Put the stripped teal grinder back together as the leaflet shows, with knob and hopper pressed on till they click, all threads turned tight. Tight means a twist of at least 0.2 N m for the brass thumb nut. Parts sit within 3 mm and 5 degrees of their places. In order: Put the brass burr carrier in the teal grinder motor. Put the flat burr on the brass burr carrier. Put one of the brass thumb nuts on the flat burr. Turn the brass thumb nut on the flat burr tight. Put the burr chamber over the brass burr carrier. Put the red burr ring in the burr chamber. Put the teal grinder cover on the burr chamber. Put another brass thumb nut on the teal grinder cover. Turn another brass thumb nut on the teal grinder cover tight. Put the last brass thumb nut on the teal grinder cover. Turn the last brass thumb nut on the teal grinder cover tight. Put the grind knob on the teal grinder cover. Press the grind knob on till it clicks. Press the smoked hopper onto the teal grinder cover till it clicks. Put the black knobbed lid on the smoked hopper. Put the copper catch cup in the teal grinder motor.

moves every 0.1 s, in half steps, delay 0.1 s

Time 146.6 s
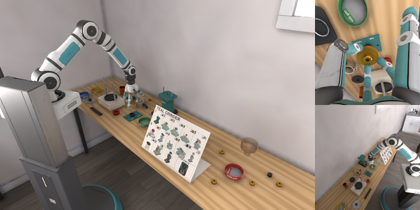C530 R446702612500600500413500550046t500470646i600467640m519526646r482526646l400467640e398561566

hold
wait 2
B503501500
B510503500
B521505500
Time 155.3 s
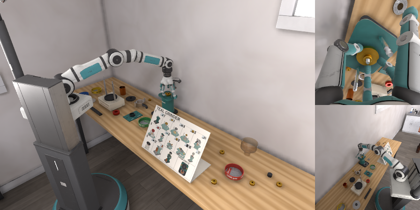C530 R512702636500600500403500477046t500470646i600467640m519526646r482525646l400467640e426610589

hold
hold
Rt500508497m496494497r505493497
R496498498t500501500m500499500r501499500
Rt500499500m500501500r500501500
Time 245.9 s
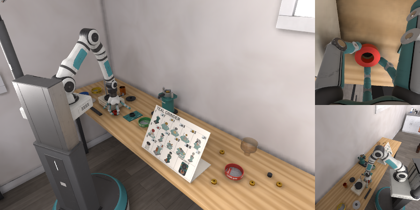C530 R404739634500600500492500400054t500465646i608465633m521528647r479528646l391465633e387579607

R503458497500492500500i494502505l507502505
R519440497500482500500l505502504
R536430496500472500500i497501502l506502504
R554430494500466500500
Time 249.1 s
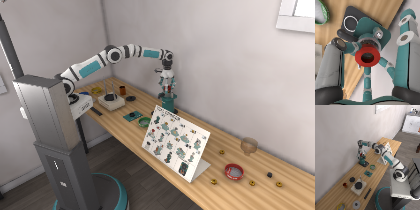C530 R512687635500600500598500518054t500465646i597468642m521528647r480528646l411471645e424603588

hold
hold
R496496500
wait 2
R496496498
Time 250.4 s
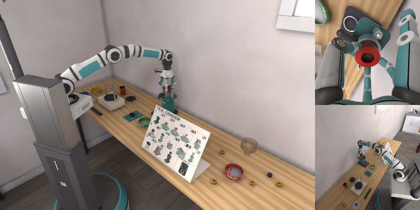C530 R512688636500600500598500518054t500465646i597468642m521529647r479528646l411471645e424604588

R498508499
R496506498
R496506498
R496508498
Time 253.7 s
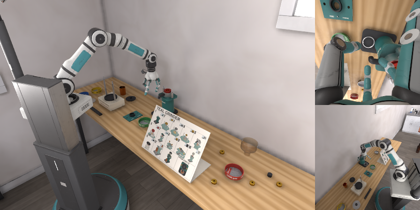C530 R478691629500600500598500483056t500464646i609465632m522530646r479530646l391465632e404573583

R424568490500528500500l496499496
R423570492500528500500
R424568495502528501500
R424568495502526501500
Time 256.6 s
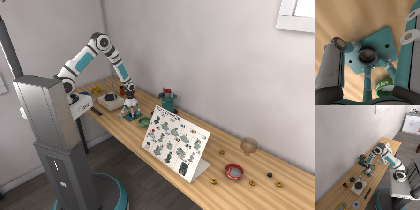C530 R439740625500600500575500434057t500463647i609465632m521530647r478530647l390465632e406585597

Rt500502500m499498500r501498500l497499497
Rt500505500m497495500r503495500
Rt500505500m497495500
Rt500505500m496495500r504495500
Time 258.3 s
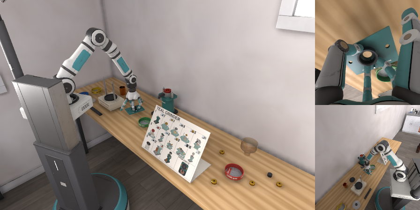C530 R446721626500600500555500416042t500471646i596469642m517523646r483523646l403468641e401574589

R545430501500538500500i498501501l504502502
R546430499500538500500l505502502
R546430499500536500500i499500500l505501502
R546432498500536500500
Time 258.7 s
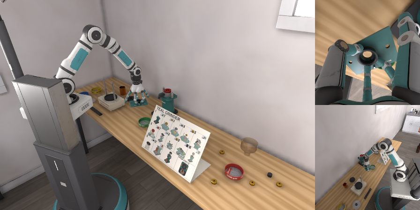C530 R454708626500600500532500405041t500471646i593470644m517523646r483523646l407470643e399570585

R541428500500538500500i498500501
R539428501500538500500i497501501
R545432506500536500500
R555442508500536500500
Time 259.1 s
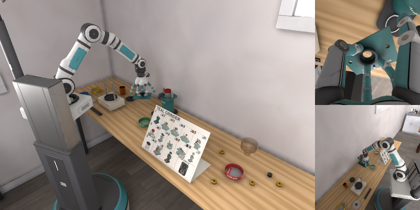C530 R464694627500600500505500400041t500471646i591470644m517523646r483523646l410471644e398567581

R565456510500536500500
R573468513500536500500
R575476513500536500500
R577480512500538500500
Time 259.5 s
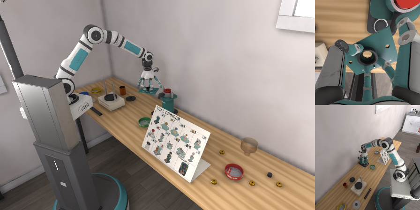C530 R480683630500600500474500403041t500471646i589471645m517523646r483523646l410471644e405573582

R577484512498538499500
R576488514499536497500
R576490514501536498500m490484492
R577492512501536498500
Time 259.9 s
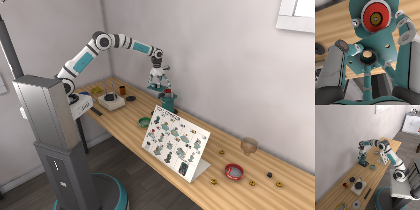C530 R495681632500600500451499413041t500471646i589471645m517523646r483523646l410471644e413582584

R569496511501532498500
R554500511501526498500
R532504507501516498500
R514506502500508500500
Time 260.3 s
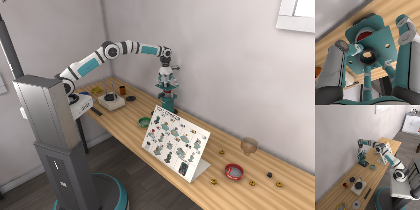C530 R510681635500600500432500427041t500471646i589471645m517523646r483523646l410471644e422599587

R504504500500504500500
R498500499501502498500
R496496498
hold
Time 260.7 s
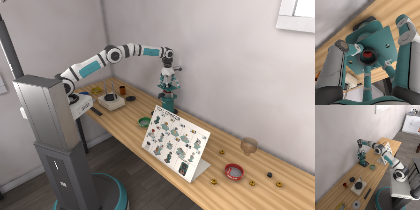C530 R512683636500600500428500430041t500471646i589471645m518523646r483523646l410471644e424603588

hold
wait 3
R494496500
hold
R496494498
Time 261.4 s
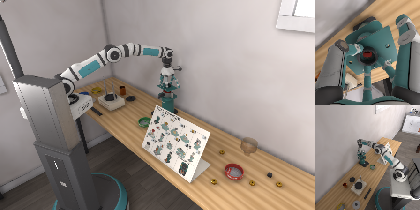C530 R512683636500600500429500430041t500471646i589471645m518523646r483523646l410471644e424602588

hold
R498496499
R496500498500502500500
R494504498
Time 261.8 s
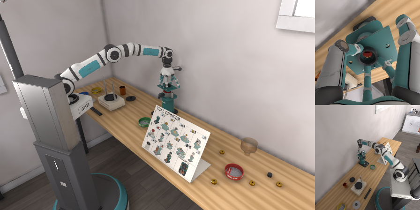C530 R512682636500600500429500430041t500471646i589471645m518523646r483523646l410471644e424602588

R496506498500502500500
R496506498
R496508498
R496508498
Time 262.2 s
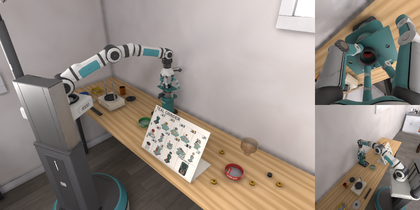C530 R512684636500600500428500431041t500471646i589471645m518523646r483523646l410471644e424603588

R496508498m489485491
R496508498
R496508498
R498508499
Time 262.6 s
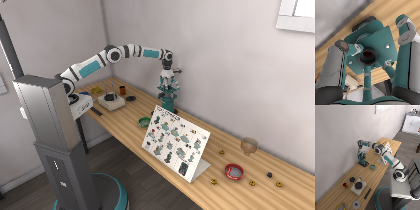C530 R512687636500600500428500431041t500471646i589471645m517523646r483523646l410471644e424603588

R498506499
R496506498
R496502498
hold
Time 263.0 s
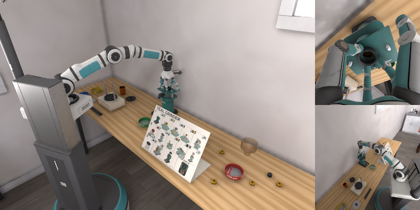C530 R512689636500600500428500431041t500471646i589471645m517523646r483523646l410471644e424604588

hold
Rt500511495m494491495r506492496
R496498498t500501500m499499500r501499500
Rt500499500m500501500r500501500
Rm500501500r500501500
Rt500500499m500501500r499501500
Rt500499500m501501500
Rt500497500m502503500r498503500
Rt500497500r498503500
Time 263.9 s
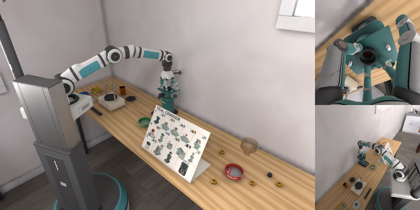C530 R512689636500600500428500431047t500468646i589471645m519525646r482525646l410471644e424604588

Rt500497500m502503500r498503500
R498494499r498503500
R498480499
R499466497i508497496r499501500l492498496
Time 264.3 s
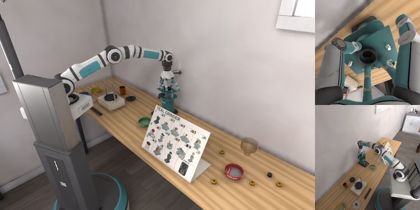C530 R512688636500600500428500431053t500465646i589471645m520528646r480528646l410471644e424604588

R499458491i513496492l487496493
R502462479t500500501i522493485m500500501r500500501l478493485
R510472461500502500500t500504501m498497501r502497501
R518480445
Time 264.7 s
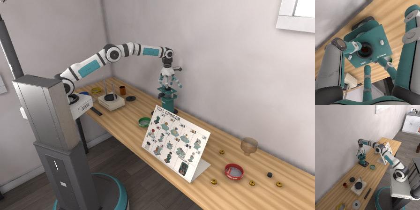C530 R513681631500600500427500431053t500466647i609465632m520528647r480528647l390464632e424600585

R515488437500502500500t500506500m497496500r503496500l497499497
R509494437500504500500t500505500m497496500r503495500
R504496448t500504499m497497499r502497499
R502498460t500510495i498501502m494492496r506492496l503501503
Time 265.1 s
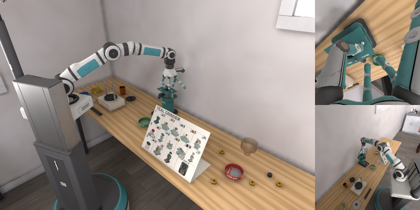C530 R516680619500600500426500433041t500472647i613464629m517523647r483523647l388463629e424596579

R500498478t500502499i500500499m499499499r501499499l499500500
R499498493t500498501m500501501r500500501
hold
Rm501501501
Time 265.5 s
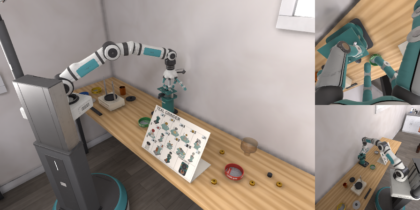C530 R517680616500600500426500433036t500474646i612464630m515521646r484521646l388464630e424595578

Ri500500501
B499497500
Ri500500501 B497492500
B494487500
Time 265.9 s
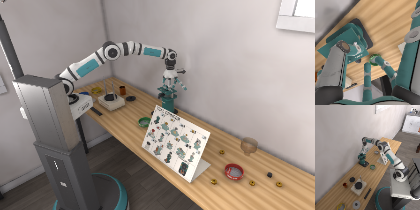C530 R517679616500600500426500433038t500473646i613464629m516522646r484522647l388464630e425595578

B491481500
B489476500
B487471500
Ri502499498 B485467500
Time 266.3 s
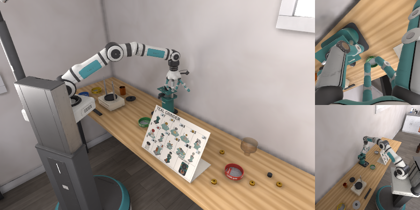C530 R524679608500600500426500433038t500473646i611464631m516522646r484522647l388464630e430595572

B483463500
B481459500
B480456500
B478453500
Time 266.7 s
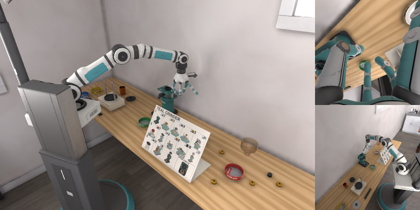C530 R538680593500600500426500433038t500473646i613463629m516522646r484522647l388464630e446595555

B477451500
B477449500
Ri499500500 B477448500
B476447500
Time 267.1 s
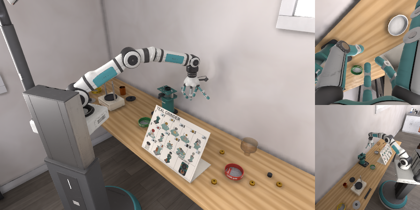C530 R555680575500600500426500433038t500473646i613463629m516522646r484522647l388464630e462595537

B476447500
B476448500
Ri501500500 B477449500
Ri500500501 B477451500
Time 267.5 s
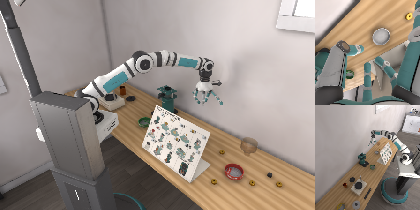C530 R572680557500600500426500433038t500473646i613463629m516522646r484522647l388464630e479595519

Ri500500501 B479453500
B480456500
B481459500
Ri501500499 B483463500
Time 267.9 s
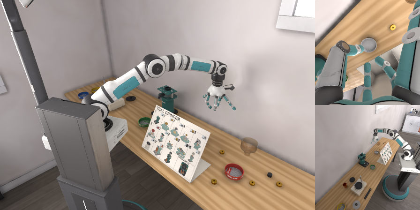C530 R584680543500600500426500433038t500473646i612464630m516522646r484522647l388464630e490595507

B485467500
B487471500
B489476500
B492482500
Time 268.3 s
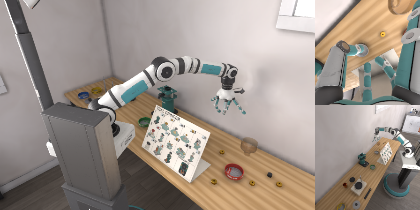C530 R595680532500600500426500433038t500473646i611464631m516522646r484522647l388464630e501595495

B494487500
B496492500
hold
hold
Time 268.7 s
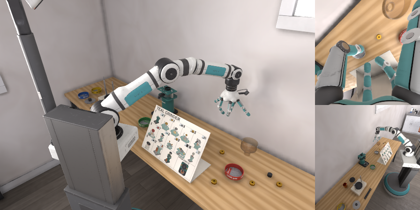C530 R598680528500600500426500433038t500473646i611464631m516522646r484522647l388464630e506595490

hold
hold
hold
R501508483500502500500
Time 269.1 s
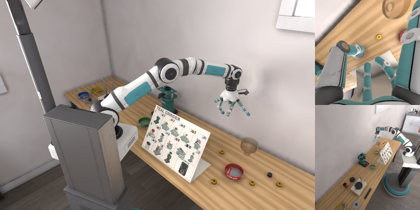C530 R598680528500600500426500433038t500473646i611464631m516522646r484522647l388464630e506595490

R505518467500504500500
R509528452500504500500
R513536438500506500500
R515544426500508500500
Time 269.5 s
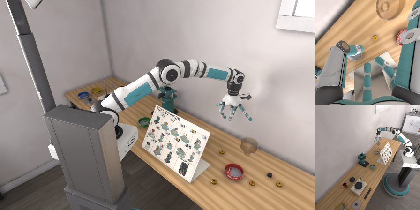C530 R600685520500600500424500435038t500473646i611464631m516522646r484522647l388464630e507596487

R518548419501508498500
R521550418501508498500
R521552418500510500500
R518550414500510500500
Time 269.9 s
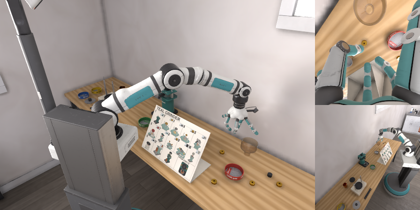C530 R605696503500600500420500440038t500473646i611464631m516522646r484522647l388464630e511599480

R515546411498508499500
R513546410498508499500
R514548413501510498500
R515550415501510498500
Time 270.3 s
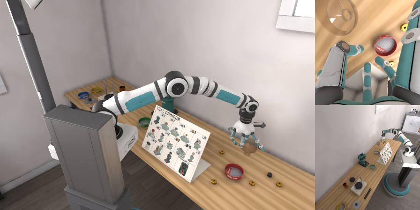C530 R609708482500600500416500446038t500473646i611464631m516522646r484522647l388464630e516607470

R517550416500508500500
R519554417498508499500
R518554419498510499500
R517552423501510498500
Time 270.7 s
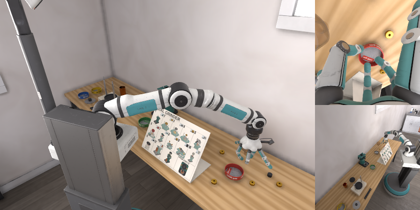C530 R613719466500600500413500451038t500473646i611464631m516522646r484522647l388464630e519615464

R516548429501508498500
R513540443498506499500
R508534456498504499500
R504526474
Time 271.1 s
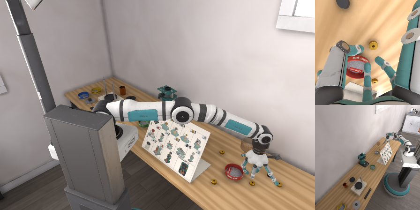C530 R617730451500600500410500457038t500473646i611464631m516522646r484522647l388464630e521633456

R502520486501502498500
hold
R498500499
hold
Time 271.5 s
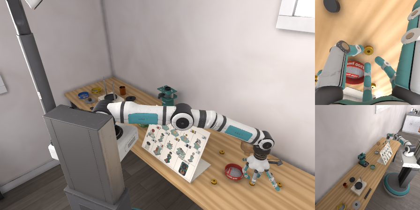C530 R618733449500600500409500458038t500473646i611464631m516522646r484522647l388464630e521637455

hold
R496518498
R497536497
R494542498
R496530498500500500500
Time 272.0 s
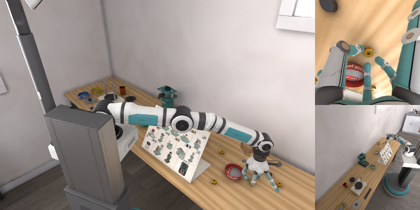C530 R618737449500600500410500457038t500473646i611464631m516522646r484522647l388464630e521642455

R496516500
hold
R498498499
Rt500501500m499499500r501499500
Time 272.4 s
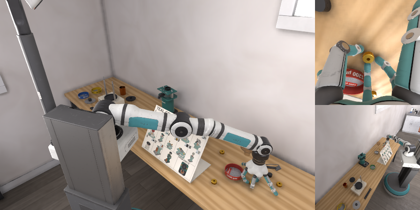C530 R618742449500600500410500457038t500473646i611464631m516522646r484522647l388464630e520649455

Rt500504500m497496500r503496500
Rt500508500m495493500
Rt500504500m497496500r503496500
Rt500504500m497496500r503496500
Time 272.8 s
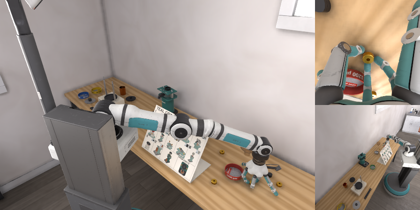C530 R618742449500600500410500457030t500477646i611464631m514519647r486519647l388464630e520651455

Rt500504500m497497500r503496500
Rt500502499m499498499r501498499l500500499
Rt500506496i499500500m496494496r504495496l501500501
Rt500512493i496501503m493491493r507491493l504501504
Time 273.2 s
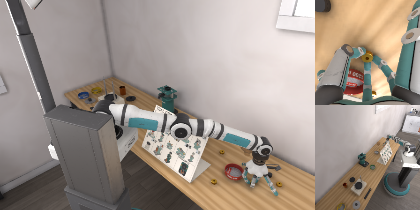C530 R618742449500600500410500457024t500480646i611464631m512516647r488517647l389464631e520651455

Rt500513492i494502505m492490493r507490493l506502505
R497492501t500513493i495502504r507491494l507502506
R497478501500498500500i497501502l506502505
R496460505500494500500i498501501l506502504
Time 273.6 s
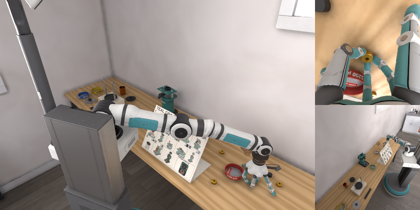C530 R618741449500600500410500457021t500481645i601467639m510515646r489515645l396466637e520648455

R491444518500486500500m494490494l503501502
R485436535500478500500l502501502
R474436557500472500500i503499498l504501502
R463442573500468500500l503501502
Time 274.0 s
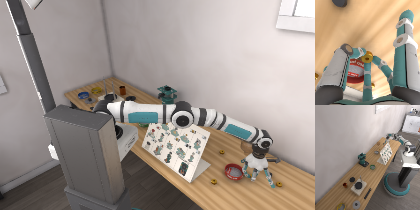C530 R617731453500600500414500449021t500481645i596469643m511514646r489515645l400467640e521632457

R456450586500464500500l500500499
R451458588500464500500
R448464589500464500500
R445468590500464500500
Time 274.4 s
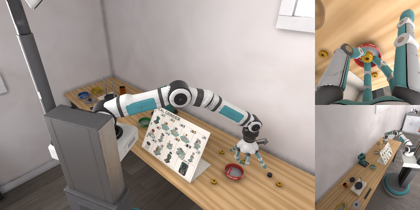C530 R608721470500600500430500428021t500481645i597469642m511514646r489515645l405469643e518611465

R442470588501464503500
R440470588501464503500
R440474588500464500500
R440476588500464500500
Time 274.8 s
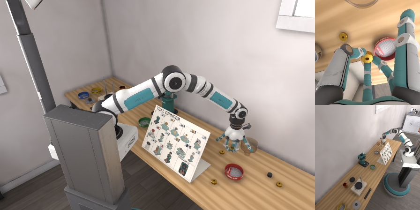C530 R595714492500600500455500411021t500481645i597469642m511514646r489515645l405469643e510595477

R440480588502464501500
R441486590502466501500
R446488594500466500500
R449486596500464500500
